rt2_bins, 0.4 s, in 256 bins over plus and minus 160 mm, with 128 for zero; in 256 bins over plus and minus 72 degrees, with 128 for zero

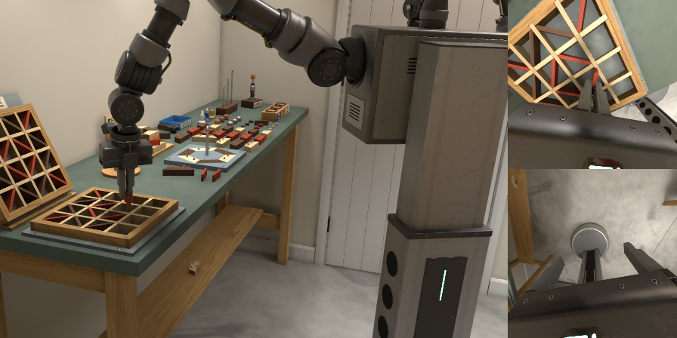R 367 -121 303, 0 0 -100, 0 -100 0, 110. L 7 734 68, 8 3 -100, 31 -95 -1, 6. Base. Camera -1171 665 505, 93 -18 -30, -18 -98 5

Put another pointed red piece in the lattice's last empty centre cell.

0 128 128 128 128 128 128 0 126 129 123 128 127 128 255 128 128 128
